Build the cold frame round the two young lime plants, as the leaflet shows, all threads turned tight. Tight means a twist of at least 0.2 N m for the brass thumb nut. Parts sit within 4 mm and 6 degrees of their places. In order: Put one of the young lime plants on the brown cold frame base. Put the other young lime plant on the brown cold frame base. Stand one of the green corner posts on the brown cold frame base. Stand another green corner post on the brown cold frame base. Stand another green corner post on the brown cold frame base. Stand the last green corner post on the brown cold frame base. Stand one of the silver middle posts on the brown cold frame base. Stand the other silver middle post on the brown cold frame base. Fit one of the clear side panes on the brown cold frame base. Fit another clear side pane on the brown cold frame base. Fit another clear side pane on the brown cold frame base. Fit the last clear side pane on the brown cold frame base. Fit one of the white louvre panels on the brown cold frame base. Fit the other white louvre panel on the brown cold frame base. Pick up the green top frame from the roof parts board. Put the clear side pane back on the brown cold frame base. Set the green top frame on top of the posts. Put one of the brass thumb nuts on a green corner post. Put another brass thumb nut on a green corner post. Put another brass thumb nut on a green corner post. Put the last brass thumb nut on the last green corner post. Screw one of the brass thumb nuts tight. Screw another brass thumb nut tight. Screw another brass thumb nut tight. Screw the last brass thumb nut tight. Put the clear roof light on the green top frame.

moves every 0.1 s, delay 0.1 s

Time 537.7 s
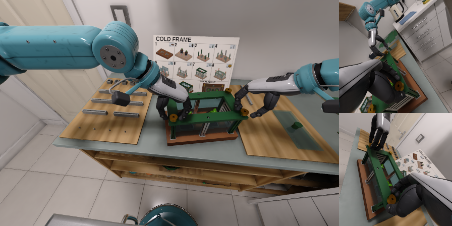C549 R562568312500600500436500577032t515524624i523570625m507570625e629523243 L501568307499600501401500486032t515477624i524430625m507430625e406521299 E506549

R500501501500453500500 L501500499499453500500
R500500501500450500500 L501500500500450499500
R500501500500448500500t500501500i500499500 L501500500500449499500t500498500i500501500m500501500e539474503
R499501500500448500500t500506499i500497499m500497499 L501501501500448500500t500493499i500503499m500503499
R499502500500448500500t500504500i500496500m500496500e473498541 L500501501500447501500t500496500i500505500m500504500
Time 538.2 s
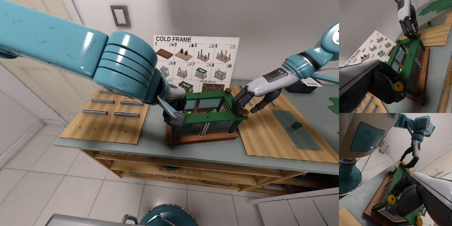C549 R562568312500600500400500501031t515524624i523570625m507570625e624525255 L502568306500600500447500415032t515476624i524430625m507430625e417508299 E506549

R499502501500448499500t500504500i500496500m500496500 L500502500500447501500t500496500m500504500
R500503501500454499500t500498501i500497501m500496501 L500502500500453500500t500497500i500504500m500504500
R500503500500466499500i500496500m500496500 L501503499500466500500t500496500i500505500m500505500
R500503500500481499500i500495500m500495500 L501503499500481501500t500501500i500503500
R500501500500497499500i500494500m500495500e498497501 L500502499499497501500t501498500i500501500m500501500e505498499
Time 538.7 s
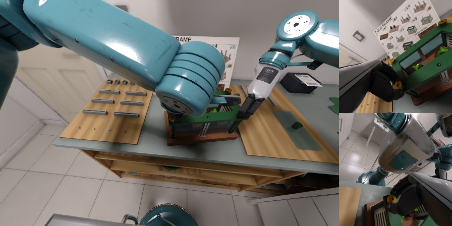C549 R562569312499600500432499427023t515526625i523564626m507564625e611525273 L502569307501600500527500404021t515471624i524436625m507436625e440502299 E506549

R500501500500515499500i500495500m499500500e509497490 L500502500499515500500t501491498i499502499m499502499e487499500
R501501500501535499500t500507499i500498499m500498499 L500501500500535500500t501485496i499504499m499504498
R501501500501549500500t501512497i499497498m500496498e530500465 L500501500500549500500i499505498m500505497
R501500500500555500500t502516496i499494497m500493497 L499500500500554499500t500486496i499508498m500507498
R501500500500556501500 L499500500500554499500m500507498e443520497
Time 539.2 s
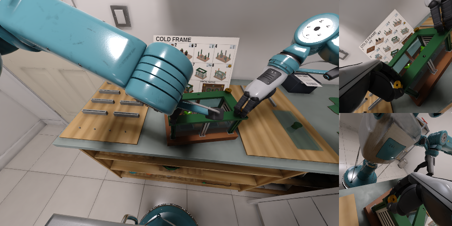C549 R562569312501600500406501465018t514528624i524561625m506562625e617525266 L502569307500600500480500402018t516469624i524437625m506436625e430504300 E506549

R501500500500555501500 L499500500500554500500i499507498
R501500499500553501500 L500500499500553500500
R500500499500550501500t502512497e512497468 L500500501500549499500
R500499499501548501500 L500500501500546499500
R501499499501546501500 L500500501500545499500
